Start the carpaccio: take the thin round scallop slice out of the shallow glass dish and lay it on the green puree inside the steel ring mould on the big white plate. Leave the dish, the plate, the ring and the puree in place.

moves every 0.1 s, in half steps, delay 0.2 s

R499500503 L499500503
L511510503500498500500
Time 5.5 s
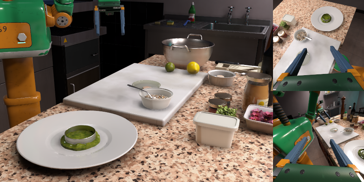C520 R392525470564526573566531431080e321533458 L477544523507577437400503492080e448479520

L529526505498492501460
L549546509496488501500
L565562512496484499500
L572574514497480499500
L570578515497478499500
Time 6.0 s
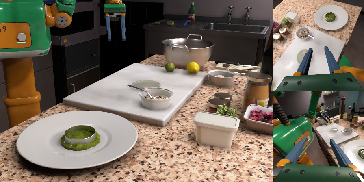C520 R392525470564526573566531431080e321533458 L484551524510576436401501486040e454481523

L568582514497478499500
L563582511499480498500
L553580508499480498500e540542533
L546576504499480498500e533540531
L534564501499486498500e526536523
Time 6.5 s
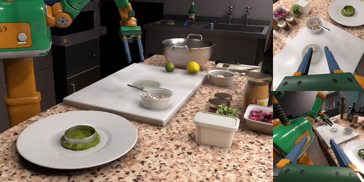C520 R392525470564526573566531431080e321533458 L502573527520574436405499470040e471492531

L521550499e520528515
L510530499
L502512499
hold
hold
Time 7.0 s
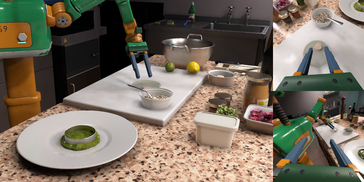C520 R392525470564526573566531431080e321533458 L509586526525573437407499463040e477501538

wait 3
L497498503
hold
hold
L497504499
L506520481500508500500
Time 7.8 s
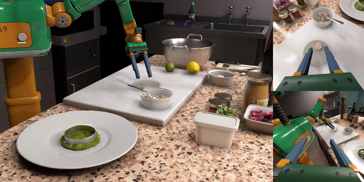C520 R392525470564526573566531431080e321533458 L509586526525574437407500463040e477501537

L514536466500516500500
L513538468500514500500
L506528481
L499518492
L497510499
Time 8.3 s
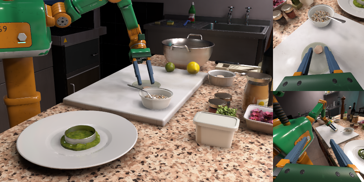C520 R392525470564526573566531431080e321533458 L511592521520573435405499470040e480506538

hold
hold
hold
L498504501
hold
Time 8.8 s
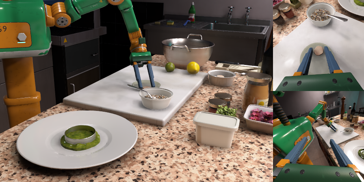C520 R392525470564526573566531431080e321533458 L512594520520573435404500471040e480507539

L498502501
L498500501502500499469
hold
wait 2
L499500503500500500497
hold
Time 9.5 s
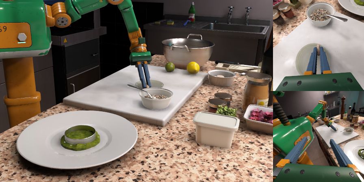C520 R392525470564526573566531431080e321533458 L511594519520574435404500471008e480507539

L499498503500500500506
L499490503
L498480501
L498462501500500500497
L498448501
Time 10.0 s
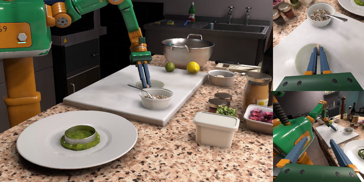C520 R392525470564526573566531431080e321533458 L512594520520574435404500471007e480506538

L496446499500500500506
L496452499
L498470501
L498488501497500499497
hold
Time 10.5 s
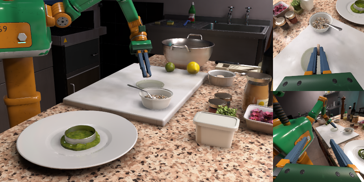C520 R392525470564526573566531432080e321533458 L512582520520574436405500470007e476499534

hold
L496500501500500500506
hold
hold
hold
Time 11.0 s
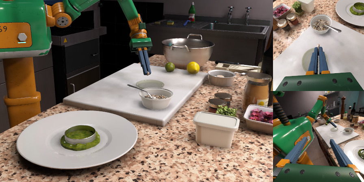C520 R392525470564526573566531431080e321533458 L512581520520574435405500470007e475498533

hold
L487486481500504500500
L476474459498508501500
L462468435498510501500e467464469
L452468419498512501497
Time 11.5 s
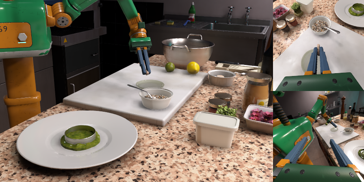C520 R392525470564526573566531431080e321533458 L510579517519574435404500472007e475497532

L447472410497514499500
L447480410496514499506
L447486410496514501500
L447488408496516501500
L446492406496516501500
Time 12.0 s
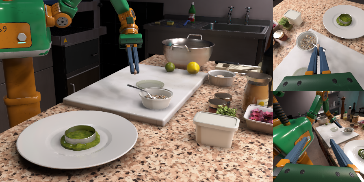C520 R392525470564526573566531431080e321533458 L499572495513573432402501482006e464489522

L444496407496514501500e467494469
L445498409496514501500e471500469
L447500408494514500500e470508461
L449504409494514500500e462522443
L447510408496514501500e449536428
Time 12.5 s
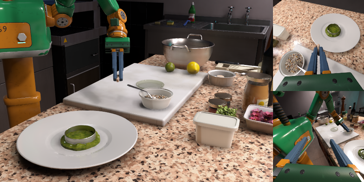C520 R392525470564526573566531431080e321533458 L485571470504572430400500494006e454486512

L447514408496514501500e442548424
L447518410494514500500e442554433
L448524412494514500500e459552450
L449532414496514501500
L456536424496510501500
